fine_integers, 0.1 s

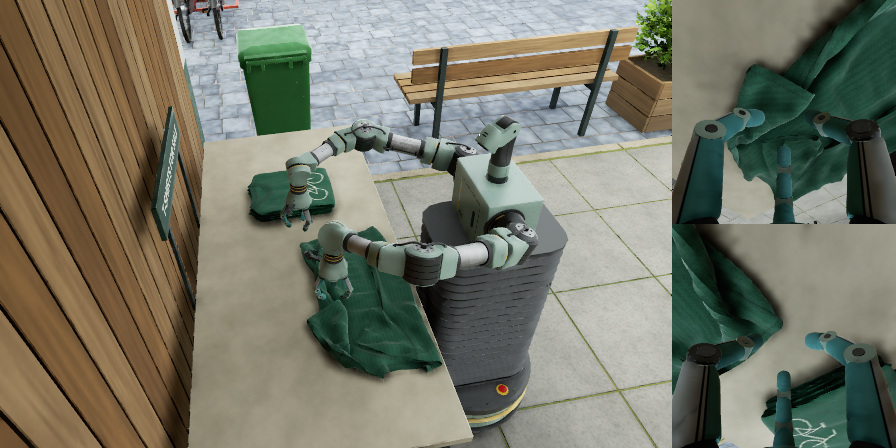R 646 -232 913, 7 2 -100, 51 -86 2, 55, tips 0 -35 146, 31 18 146, -31 18 147. L 579 140 932, 5 -1 -100, -19 -98 0, 52, tips 0 35 146, 29 -17 146, -29 -17 146. Base. Camera 700 1183 2117, -10 -75 -65, -99 17 -4
64633,-23226,91316,30226,8361,1195,5517,0,-3545,14620,3083,1762,14603,-3109,1772,14680,57894,14041,93217,31245,-3056,733,5221,0,3484,14628,2917,-1681,14608,-2919,-1705,14615,0,0,0

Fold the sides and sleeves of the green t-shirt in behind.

64453,-22636,90316,29486,10712,850,5011,0,-3294,14576,2842,1615,14559,-2726,1559,14568,57249,12790,92142,30937,-5148,576,5312,0,3561,14697,2965,-1662,14676,-2973,-1670,14683,-6,2,0
